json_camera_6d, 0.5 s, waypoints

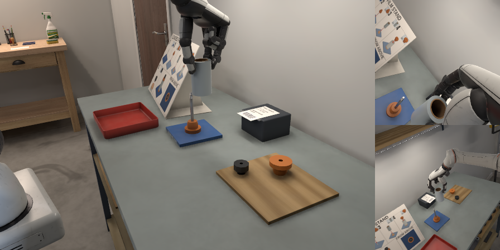R 38 -173 863, 5 92 40, 69 -32 65, 51, tips 22 30 176, 34 103 178, 9 103 177, -14 61 79, -31 59 72. Base. Camera 1271, -6 -91 -41
{"arm": {"position": [0.038, -0.173, 0.863], "rotation": [-0.726, -0.241, 0.644, 0.685, -0.323, 0.653], "gripper": 0.051, "thumb": [0.022, 0.030, 0.176], "index": [0.034, 0.103, 0.178], "middle": [0.009, 0.103, 0.177], "ring": [-0.014, 0.061, 0.079], "little": [-0.031, 0.059, 0.072]}, "base": [0.000, 0.000, 0.000]}

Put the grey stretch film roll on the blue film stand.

{"arm": {"position": [0.005, -0.202, 0.934], "rotation": [-0.826, -0.191, 0.531, 0.562, -0.365, 0.742], "gripper": 0.036, "thumb": [0.023, 0.046, 0.173], "index": [0.033, 0.094, 0.176], "middle": [0.009, 0.096, 0.175], "ring": [-0.014, 0.060, 0.079], "little": [-0.030, 0.059, 0.073]}, "base": [0.000, 0.000, 0.000]}
